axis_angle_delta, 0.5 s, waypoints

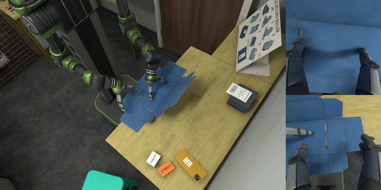R 421 -148 900, 63 2 -78, 4 -100 0, 126, tips 0 -75 145, 12 74 147, -12 74 147. L 479 23 839, 27 4 -96, 5 -100 -2, 126, tips 0 75 146, 12 -74 147, -12 -74 146. Base. Camera 944 -439 1913, -42 30 -86, 75 64 -14

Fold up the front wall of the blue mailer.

right position: 0.1 0.0 0.0; thumb: 0.0 0.1 0.0; index: 0.0 -0.1 0.0; middle: 0.0 0.0 -0.1
left position: 3.5 0.1 -0.2; rotation: 0.93 0.28 -0.25 0.3; thumb: 0.0 -0.1 0.0; middle: 0.0 0.1 0.0
base: -3.0 0.0 0.0
